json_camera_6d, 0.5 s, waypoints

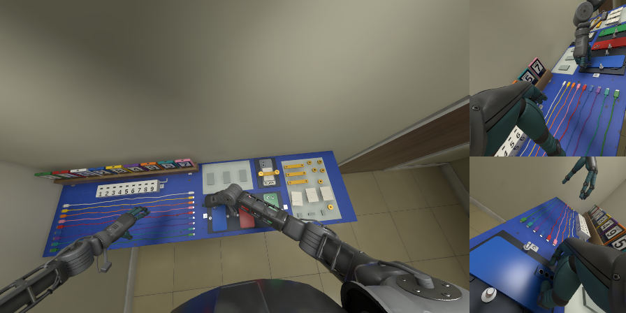R -112 263 860, 0 37 93, -99 10 -4, 21, tips 17 22 107, 17 71 108, 7 44 74, -10 40 66. L -423 300 691, 0 37 93, -44 84 -33, 96, tips 15 12 123, 21 -106 124, 4 -106 125, -13 -107 122. Base. Head -9 69. Camera 908, 0 -36 -93
{"right": {"position": [-0.112, 0.263, 0.860], "rotation": [0.110, 0.922, -0.371, -0.994, 0.100, -0.044], "gripper": 0.021, "thumb": [0.017, 0.022, 0.107], "index": [0.017, 0.071, 0.108], "middle": [0.007, 0.044, 0.074], "ring": [-0.010, 0.040, 0.066]}, "left": {"position": [-0.423, 0.300, 0.691], "rotation": [0.899, 0.406, -0.164, -0.438, 0.837, -0.328], "gripper": 0.096, "thumb": [0.015, 0.012, 0.123], "index": [0.021, -0.106, 0.124], "middle": [0.004, -0.106, 0.125], "ring": [-0.013, -0.107, 0.122]}, "base": [0.000, 0.000, 0.000], "head": [-0.151, 1.199]}

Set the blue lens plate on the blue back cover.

{"right": {"position": [-0.111, 0.265, 0.866], "rotation": [0.110, 0.922, -0.372, -0.994, 0.101, -0.044], "gripper": 0.017, "thumb": [0.018, 0.027, 0.107], "index": [0.018, 0.066, 0.108], "middle": [0.007, 0.044, 0.074], "ring": [-0.010, 0.040, 0.066]}, "left": {"position": [-0.423, 0.299, 0.691], "rotation": [0.899, 0.406, -0.164, -0.438, 0.837, -0.327], "gripper": 0.096, "thumb": [0.015, 0.012, 0.123], "index": [0.021, -0.106, 0.124], "middle": [0.004, -0.106, 0.125], "ring": [-0.013, -0.107, 0.122]}, "base": [0.000, 0.000, 0.000], "head": [-0.153, 1.199]}
